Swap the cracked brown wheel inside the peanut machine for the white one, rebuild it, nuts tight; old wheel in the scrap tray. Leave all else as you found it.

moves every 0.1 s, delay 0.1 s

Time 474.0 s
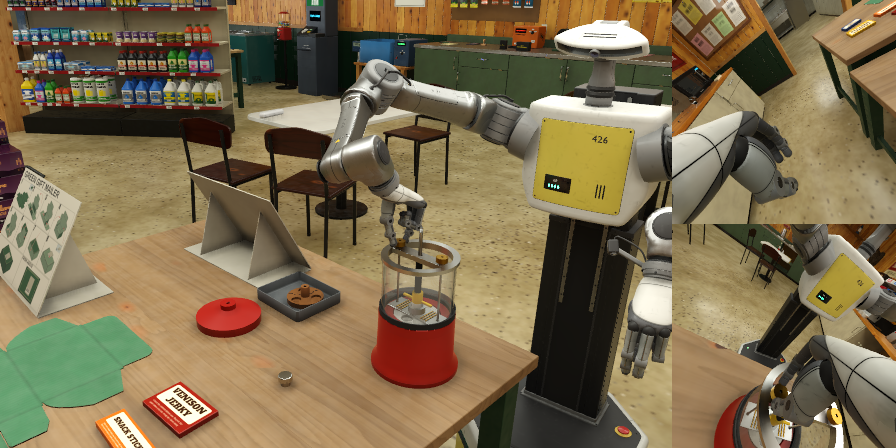C522 R531622538499600502593500536010t516532634i517568635m507548568r489547560e520548605 L624644455500600500550500587030t515473634i525427635m507426635r489456571e722564468

R501499502498556500500
R500499502498557499500
R500499502498556499500e497489549
R501499502498554500500
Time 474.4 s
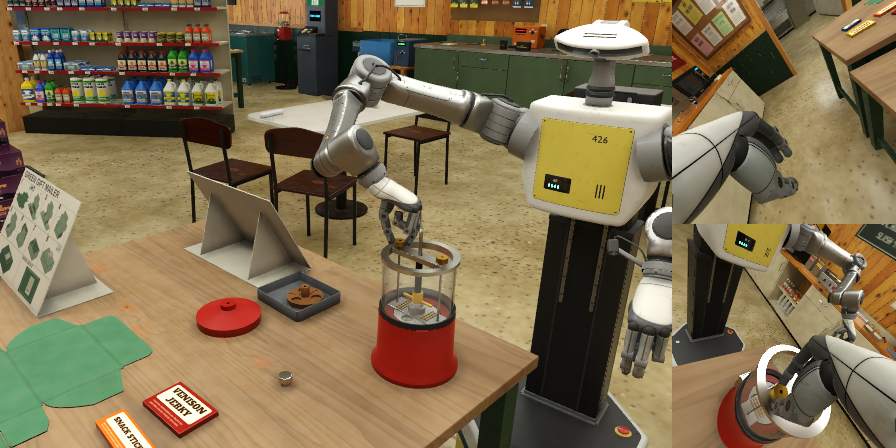C522 R531622538500600502591501458010t516532633i517568635m507548568r489547560e517546625 L624644455500600500550500587030t515473634i525427635m507426635r489456571e722564468

R501498502498537500500
hold
hold
hold
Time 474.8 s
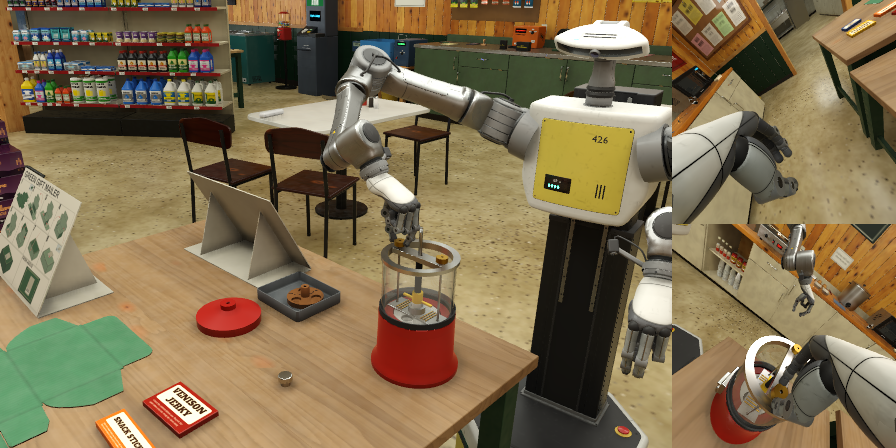C522 R531622538501600501572500431010t516532633i517568635m507548568r489547560e517543633 L624644455500600500550500587030t515473634i525427635m507426635r489456571e722564468

R501499502500498501500t502513497i501488497
R501499502500493501500t500505499i500495499
R501499501500475500500t500499500i501500500
R501499501500456500500i501500500
